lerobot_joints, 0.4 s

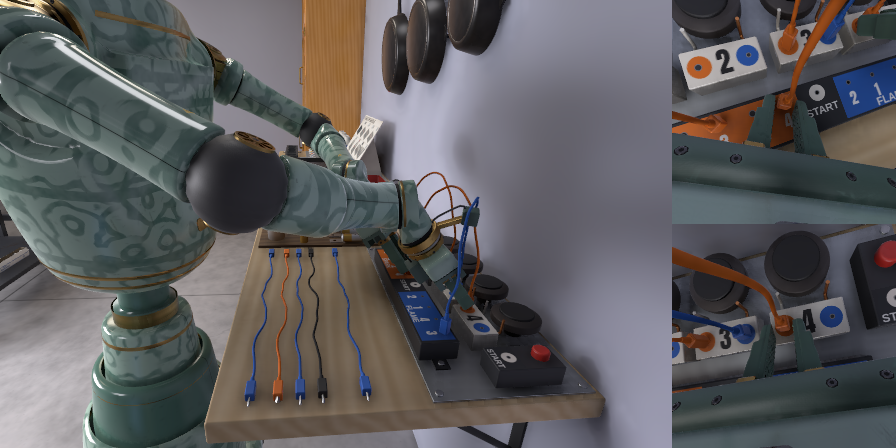R joints 72 17 -92 73 53 -62 79, 626 -52 882, 60 13 -79, 21 -98 -1, 21. L joints 65 30 -91 99 45 -70 87, 537 72 877, 60 -19 -78, -31 -95 0, 21. Torso joints 371. Base. Camera 462 -630 1214, -9 93 -34, 99 11 3
{"right_j1.pos": 72.0, "right_j2.pos": 16.7, "right_j3.pos": -91.9, "right_j4.pos": 73.1, "right_j5.pos": 53.1, "right_j6.pos": -61.9, "right_j7.pos": 79.5, "right_grip.pos": 19, "left_j1.pos": 65.5, "left_j2.pos": 29.6, "left_j3.pos": -90.7, "left_j4.pos": 98.7, "left_j5.pos": 44.7, "left_j6.pos": -69.8, "left_j7.pos": 86.7, "left_grip.pos": 19, "t1.pos": 370.6, "forward.pos": 0.0, "left.pos": 0.0, "turn_left.pos": 0.0}

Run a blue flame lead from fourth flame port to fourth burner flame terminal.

{"right_j1.pos": 76.5, "right_j2.pos": 25.4, "right_j3.pos": -89.4, "right_j4.pos": 94.7, "right_j5.pos": 59.4, "right_j6.pos": -77.6, "right_j7.pos": 89.5, "right_grip.pos": 19, "left_j1.pos": 66.4, "left_j2.pos": 32.6, "left_j3.pos": -89.9, "left_j4.pos": 107.5, "left_j5.pos": 48.3, "left_j6.pos": -77.7, "left_j7.pos": 90.2, "left_grip.pos": 19, "t1.pos": 370.2, "forward.pos": 0.0, "left.pos": -0.2, "turn_left.pos": 0.0}
